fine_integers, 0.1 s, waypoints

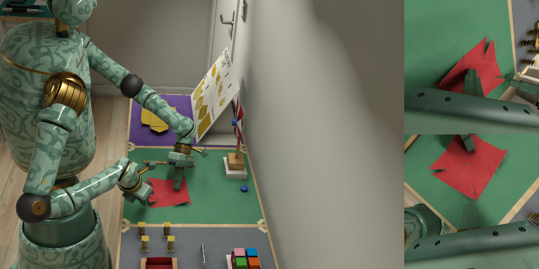R 292 -253 35, 35 31 -89, 67 -74 0, 0. L 426 -166 17, -21 -50 -84, -69 -53 50, 0. Base. Camera 84 -1557 1162, 24 81 -54, 97 -24 8
29159,-25257,3489,-27057,-10379,-6644,0,42621,-16626,1710,23395,-10435,135,0,0,0,0

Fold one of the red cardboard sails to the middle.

29849,-24640,1814,-27017,-10432,-6710,4,43068,-16225,1189,23625,-10503,392,0,-29,87,-4
